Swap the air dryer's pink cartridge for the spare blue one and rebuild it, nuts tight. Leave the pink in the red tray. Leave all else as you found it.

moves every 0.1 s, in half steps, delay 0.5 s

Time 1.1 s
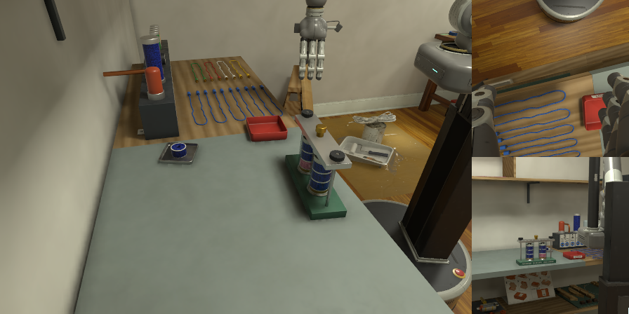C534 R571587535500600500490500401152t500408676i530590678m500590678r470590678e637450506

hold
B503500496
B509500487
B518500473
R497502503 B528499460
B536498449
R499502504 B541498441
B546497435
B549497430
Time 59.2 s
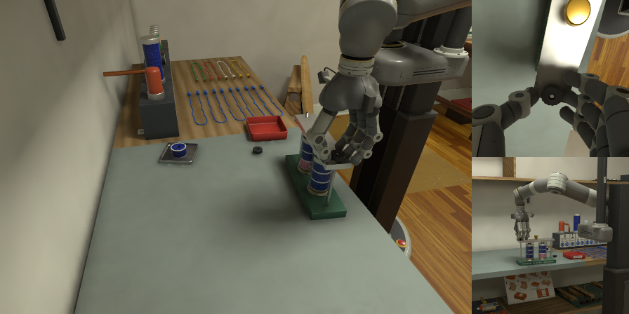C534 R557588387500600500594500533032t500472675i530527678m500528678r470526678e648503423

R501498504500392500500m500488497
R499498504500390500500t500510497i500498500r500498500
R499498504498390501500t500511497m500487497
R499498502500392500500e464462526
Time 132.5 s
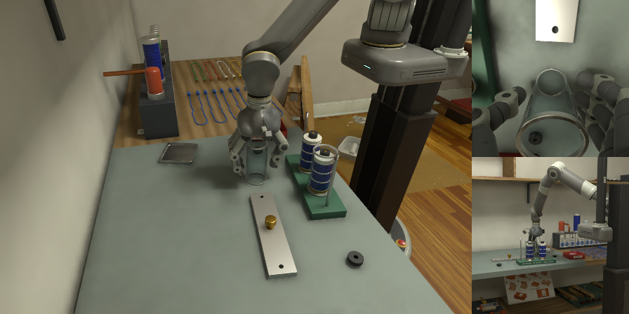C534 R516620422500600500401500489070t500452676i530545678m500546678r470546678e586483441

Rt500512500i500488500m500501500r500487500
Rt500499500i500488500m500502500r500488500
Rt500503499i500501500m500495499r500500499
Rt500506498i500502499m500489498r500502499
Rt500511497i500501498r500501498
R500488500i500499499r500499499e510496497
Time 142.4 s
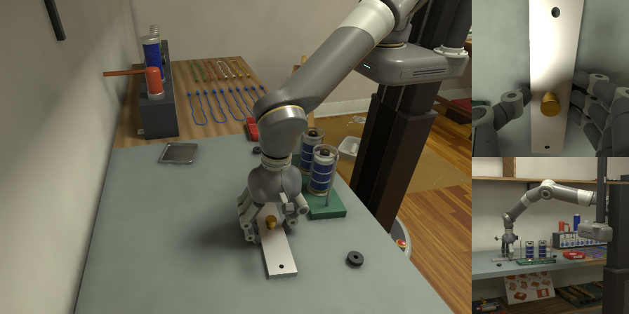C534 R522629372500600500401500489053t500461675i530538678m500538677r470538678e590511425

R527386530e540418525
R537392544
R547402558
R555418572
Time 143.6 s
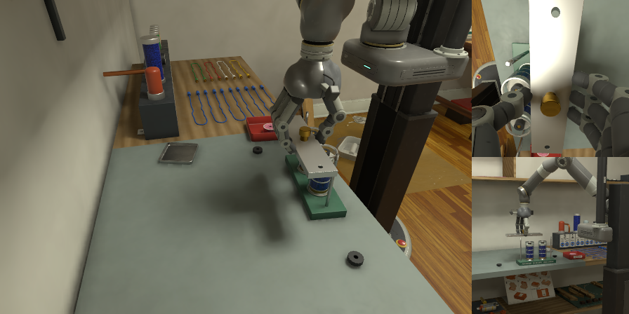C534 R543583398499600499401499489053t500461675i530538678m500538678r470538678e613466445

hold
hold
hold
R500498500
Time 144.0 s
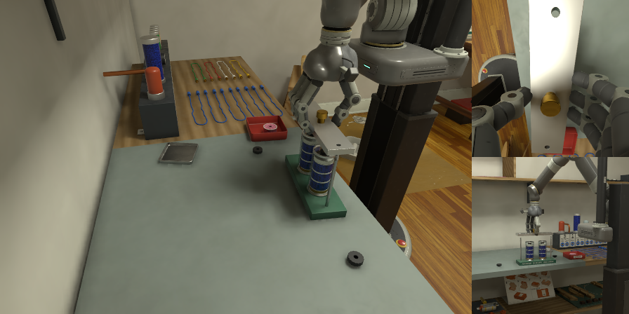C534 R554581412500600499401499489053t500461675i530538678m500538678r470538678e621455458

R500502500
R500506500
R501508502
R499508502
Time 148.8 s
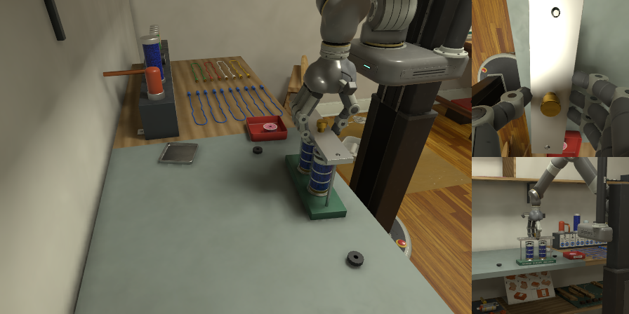C534 R555588413500600500401500489053t500461675i530538678m500538678r470538678e620457455

hold
hold
hold
hold
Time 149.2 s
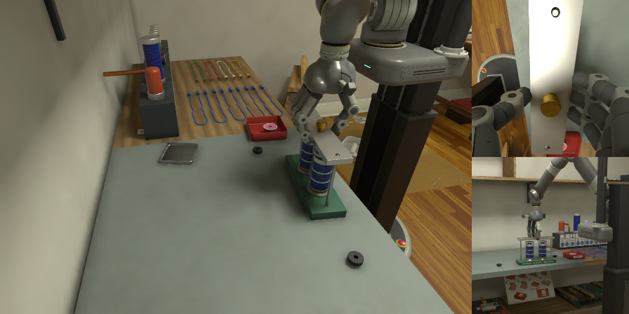C534 R555588413500600500401500489053t500461675i530538678m500538677r470537678e619457455

hold
R500498500
R500496500
R500494500
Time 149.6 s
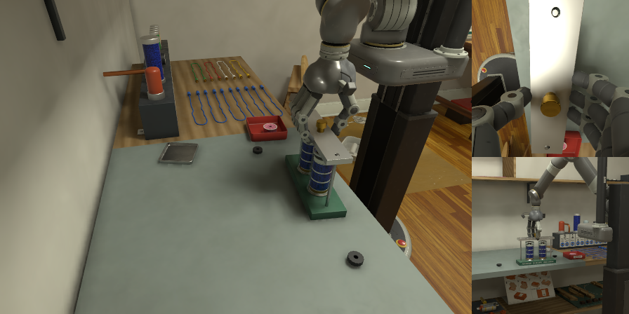C534 R555588413500600500401500489053t500461675i530538678m500538677r470538678e619457455

R502494501
hold
R501500502
R501504502
R501508502
R501508502
R501508502
R500508500
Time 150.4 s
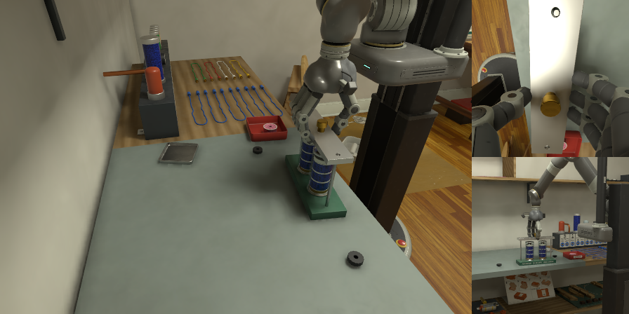C534 R555588414500600500401500489053t500461675i530538678m500538678r470538678e620457456

R500504500
hold
hold
R501500502t500518496i500490498m500491498r500490498
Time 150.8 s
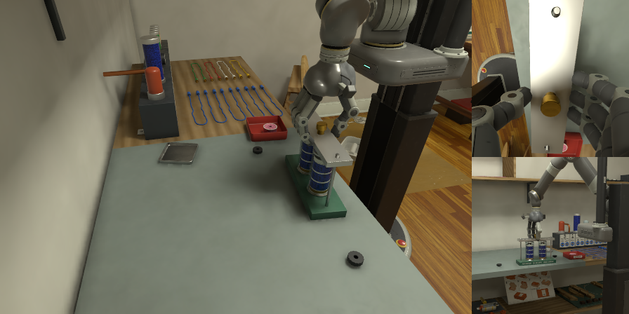C534 R555590414500600500401500489053t500461675i530538678m500538678r470538678e619457455

Rt500504500i500498500m500498500r500498500
Rt500499500i500501500m500501500r500501500
Rt500498500i500502500m500502500r500502500
Rt500497500i500503500m500503500r500503500
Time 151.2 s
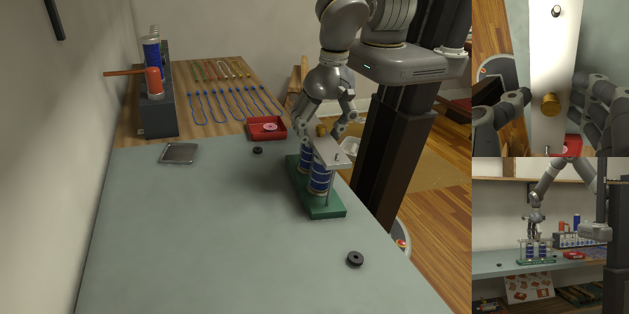C534 R555592414500600500401500489053t500461675i530538678m500538678r470538678e619458454

R500500500t500495500i500505500m500505500r500505500
Rt500493500i500506500m500506500r500506500
Rt500495500
hold
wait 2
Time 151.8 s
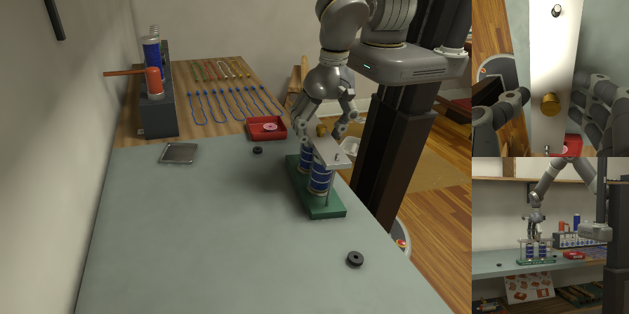C534 R555592414500600500401500489059t500458676i530541678m500541678r470541678e619458454

R500498500
R501492502500496500500
R499472502500486500500
R492456510500468500500
R475452530500440500500
R459458548500418500500
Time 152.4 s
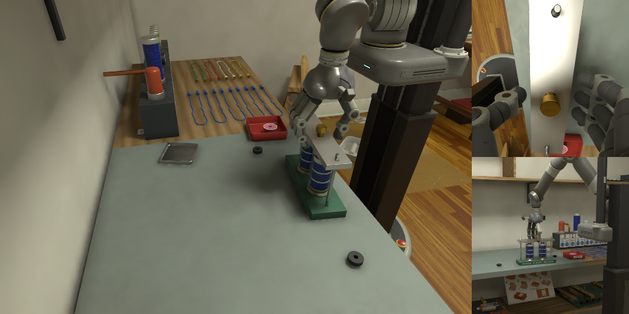C534 R555592414500600500401500489070t500453676i530546678m500546678r470546678e619458454

R452474559500412500500e462478545
R450490561502414499500
R452500561502414499500
R450504561500414500500
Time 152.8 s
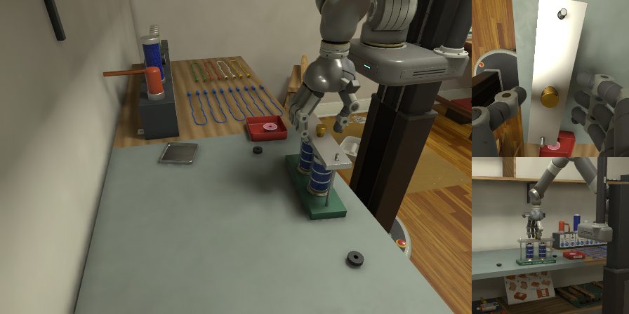C534 R554586415500600500403500476070t500453676i530546678m500546678r470546678e618455458

R448508562500414500500
R450516559500414500500
R453522556500414500500
R455530556501414502500e459510509
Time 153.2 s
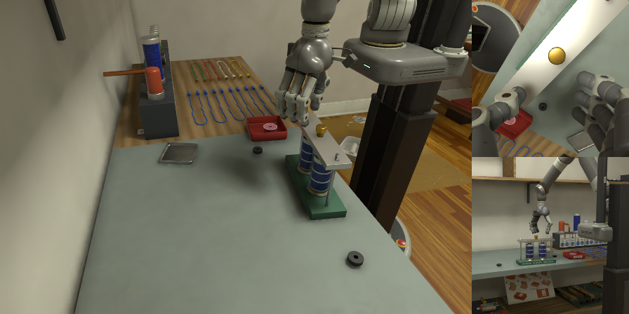C534 R545580427500600500437500423070t500453676i530546678m500546678r470546678e610450469

R458542553501414502500
R463554547501412502500
R467566540500406500500
R472578534500402500500
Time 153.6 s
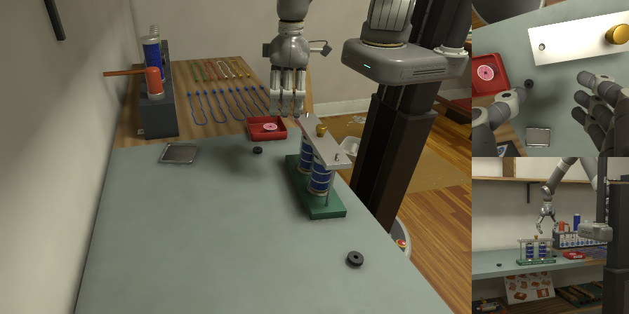C534 R534582440500600499498499400070t500453676i530546678m500546678r470546678e600449475

R480584524501402502500
R487584514501404502500
R494570508498420501500
R497550503498444501500e454526521
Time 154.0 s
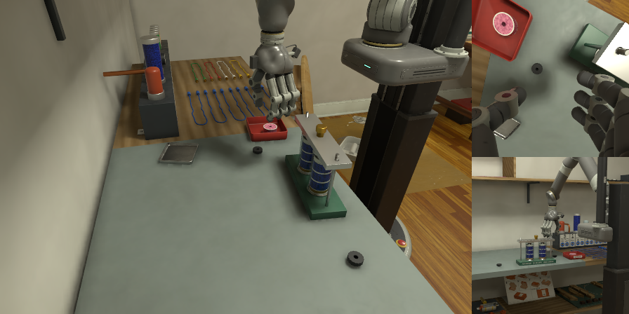C534 R525591451500600500561500420070t500453676i530546678m500546678r470546678e589452478

R500526500499470502500e474514517
R502508499501490502500
R502500499500498500500
hold
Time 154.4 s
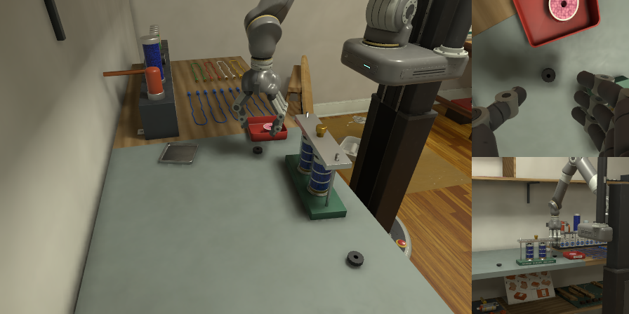C534 R520609457500600501599500483070t500453676i530546678m500546678r470546678e573460480

hold
R497520503t500502500i500498500m500499500r500498500
R496542501t500510500i500490500m500490500r500490500e468526503
R496548501t500512500i500488500m500488500r500488500e463532508
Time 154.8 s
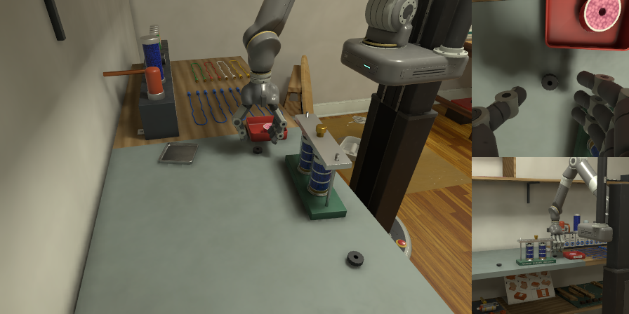C534 R520617457500600500599500511070t500453676i530546678m500546678r470546678e566464483

R498542501t500511500i500488500m500488500r500489500e469528506
R502530499t500503500i500498500m500499500r500498500e478522504
R502520499t500512498i500494499m500495499r500494499e486514502
R500512500t500502500i500498500m500499500r500498500e492506502
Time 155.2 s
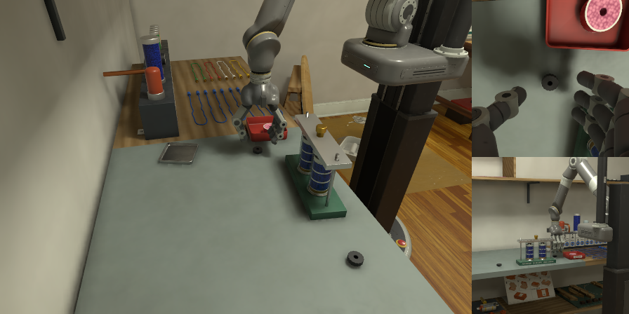C534 R519618458500600500599500511069t500453676i530546678m500546678r470546678e565465483

Rt500510498i500494499m500494499r500494499
Rt500498501i500500501m500499501r500500501
hold
Rt500501501i500497500m500498500r500497500
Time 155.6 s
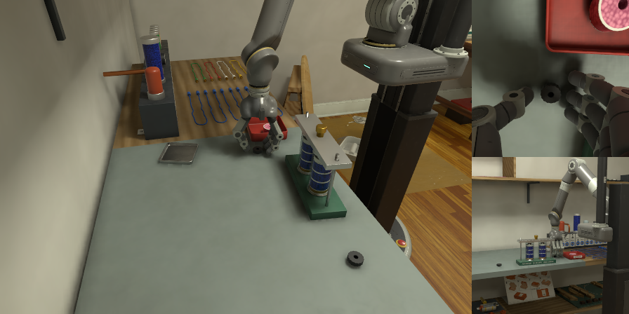C534 R519627458500600500599500511047t500464676i530534678m500534678r470534678e558471484

Rt500509501i500489500m500489500r500489500
Rt500502500i500498500m500498500r500498500
Rt500507498i500496499m500496499r500496499
Rt500512496i500494498m500494498r500494498
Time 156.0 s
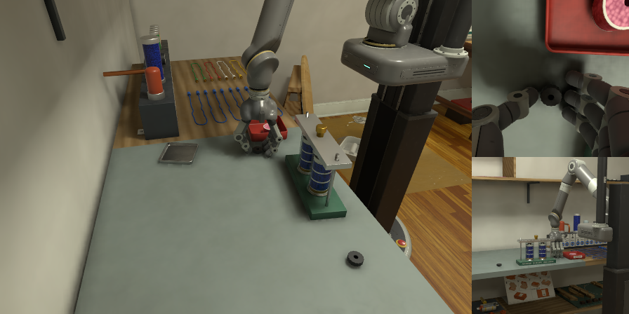C534 R519629457500600500599500511037t500470675i530530678m500531677r470530678e557472484

Rt500512496
R500496500m500492498
R500480500t500507498m500490498e506486515
R502458501500496500500i500498500r500498500e516472527
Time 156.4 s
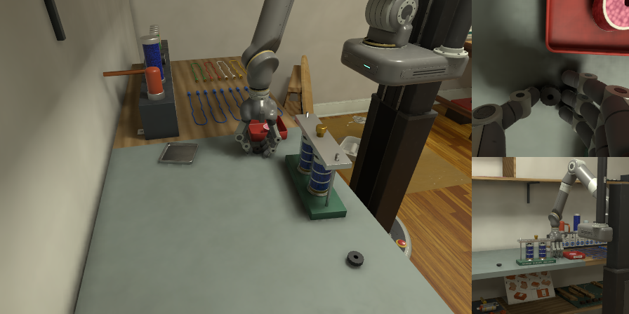C534 R519629457500600500599500511029t500473676i530524678m500526678r470525678e557472484

R509430502500492500500m500489497e532454535
R516410504500488500500e548442541
R530398504500484500500e562436552
R545396505500484500500e574436551
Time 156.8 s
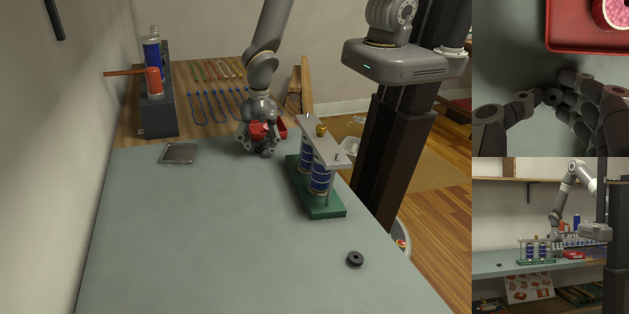C534 R519629457500600500599500511026t500478674i530519676m500527678r470519676e557472484

R560398500499484498500e587438537
R574408490501482498500e594444525
R581420472501482498500
R584432457501484498500
